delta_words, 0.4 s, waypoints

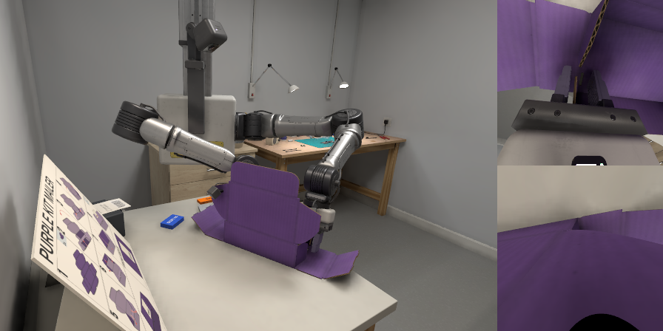R -29 407 743, -17 94 -28, -85 0 52, 2. L 175 413 675, -15 95 -26, -86 0 51, 30. Base. Camera 437, 1 29 96, 100 -4 0

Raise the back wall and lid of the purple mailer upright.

R down 13 away 6 tipaway 2 ccw 1 tipright 1 close 2 L left 12 down 10 near 14 cw 1 B500500500
